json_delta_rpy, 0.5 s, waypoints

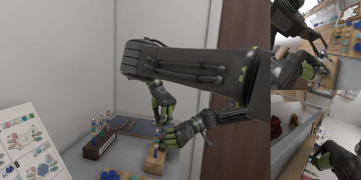R 482 248 70, 46 81 -37, -87 50 0, 0, tips 16 35 124, 17 56 126, 7 45 63, -10 43 56, -22 42 51. L 486 249 154, -1 0 -100, 94 33 -1, 2, tips 15 -39 124, 24 -54 125, 6 -57 125, -10 -43 56, -22 -42 51. Base. Camera -65 479 404, 95 -22 -21, -22 -97 3

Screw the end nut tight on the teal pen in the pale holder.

{"right": {"position": {"x": -0.1, "y": -0.9, "z": -0.5}, "rotation": {"roll": -0.1, "pitch": 0.3, "yaw": 0.2}, "thumb": {"thumb_x": 2.2, "thumb_y": 14.3, "thumb_z": -5.1}, "index": {"index_x": 1.3, "index_y": -14.1, "index_z": -5.2}, "middle": {"middle_x": 0.0, "middle_y": 0.0, "middle_z": -0.1}, "ring": {"ring_x": 0.2, "ring_y": -0.2, "ring_z": 0.0}, "little": {"little_x": 0.8, "little_y": -0.9, "little_z": 0.0}}, "left": {"position": {"x": 0.4, "y": 0.2, "z": 0.5}, "rotation": {"roll": 0.0, "pitch": 0.0, "yaw": 11.6}, "grip": 0.20, "thumb": {"thumb_x": 0.0, "thumb_y": 8.8, "thumb_z": 0.3}, "index": {"index_x": 0.2, "index_y": -11.7, "index_z": 0.3}, "middle": {"middle_x": 0.0, "middle_y": -9.2, "middle_z": 0.3}, "ring": {"ring_x": 0.0, "ring_y": 1.0, "ring_z": 1.5}, "little": {"little_x": 0.5, "little_y": 1.5, "little_z": 2.0}}, "base": {"forward": -0.2, "left": 0.0, "turn_left": 0.0}}
